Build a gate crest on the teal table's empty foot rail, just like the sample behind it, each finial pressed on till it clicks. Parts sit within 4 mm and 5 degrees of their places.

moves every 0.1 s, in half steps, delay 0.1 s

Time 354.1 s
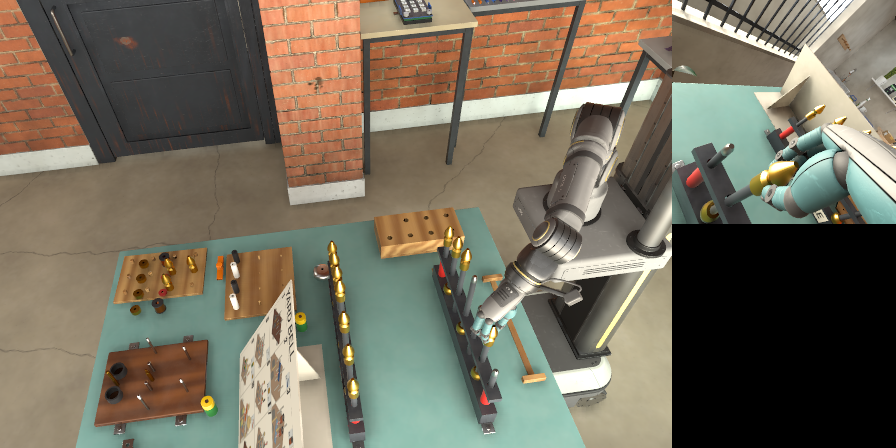C546 R558710381496600496411495455013t514526604i521554606m505549604e620656465

Rt500491500i500511499m500512501
Rt499493500i499508499
Ri499503500
Ri499499500m500502500
hold
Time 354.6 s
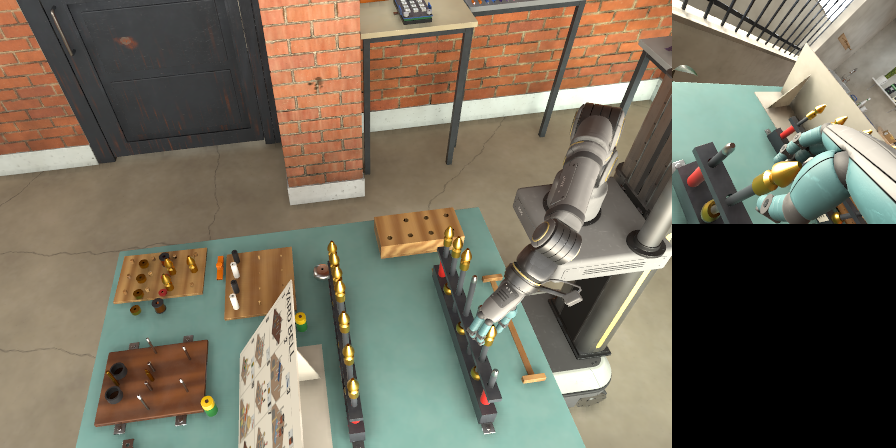C546 R558710381496600496411495455033t513517604i520563605m505561605e620656465

R498494502i500499500m500501500
R498480502
R499458504
R499428504
R499406504
R500404502
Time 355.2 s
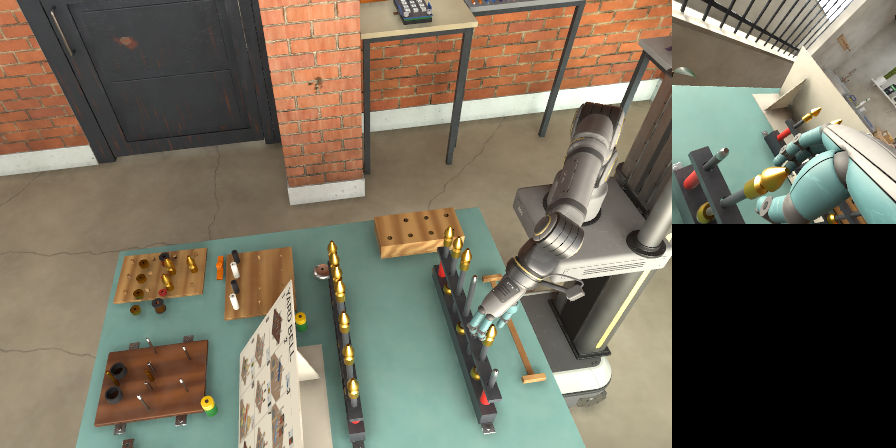C546 R558703381496600496411495456033t513516604i520562605m505562605e620656466

R500420502
R500450502
hold
hold
hold
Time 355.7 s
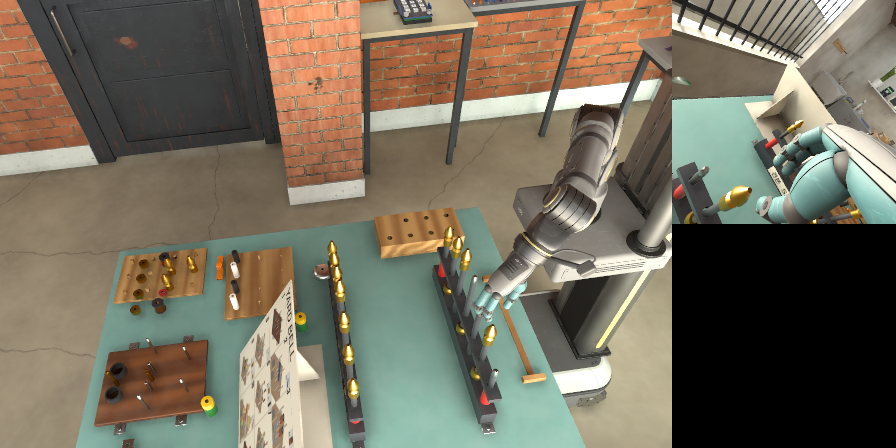C546 R558690381496600496411495455033t513516604i520562605m505562605e619657465

hold
hold
hold
R500500502
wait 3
B500499501
B499495508
B499487519
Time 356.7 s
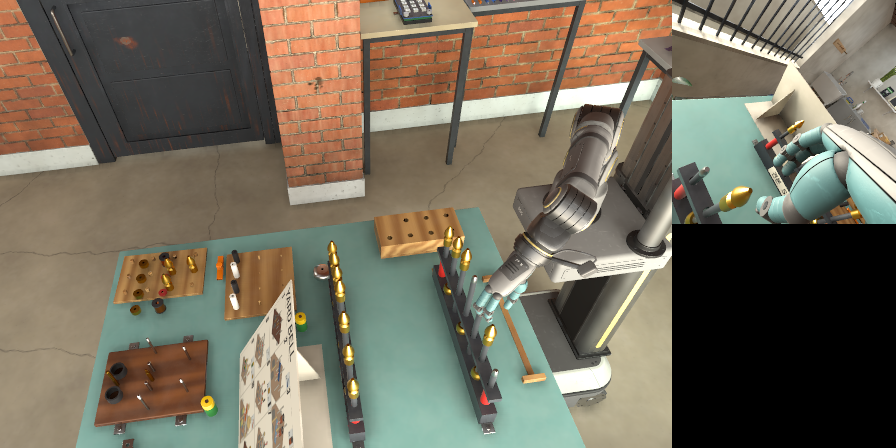C546 R558690381496600497411495455033t513516604i520562605m505562605e620657465

B498478532
B497469543
B496462554
B497455564
B497450573
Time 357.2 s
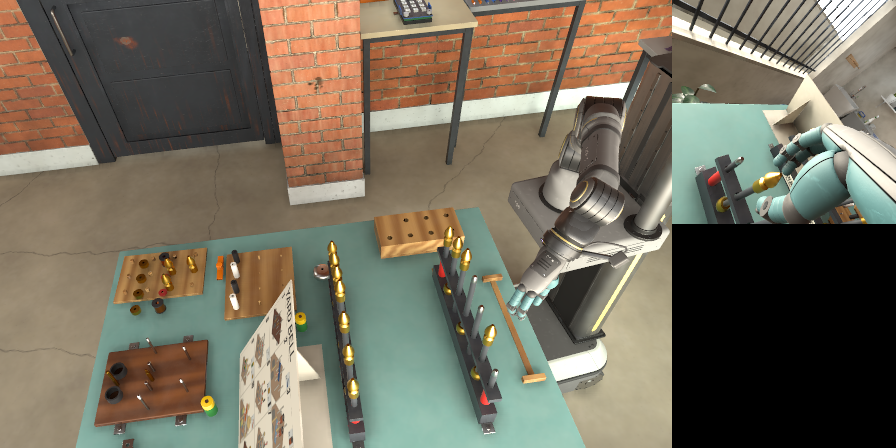C546 R577690382497600496419495442033t513516604i520562605m505562605e624657475

B497445579
B497442583
B497440585
B497440586
B497441585
